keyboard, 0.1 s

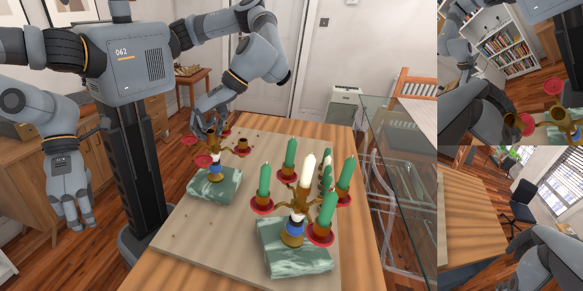R -286 386 356, 0 100 1, 34 1 -94, 49, tips 16 14 123, 27 80 125, 6 80 124, -13 40 67. L -26 299 544, 2 100 0, 99 -2 13, 20, tips 17 -27 123, 25 -65 124, 6 -64 125, -14 -43 56. Base. Camera 567, -1 53 85, 100 1 0

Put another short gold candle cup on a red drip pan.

L> a4 f8 s1 q2 x15
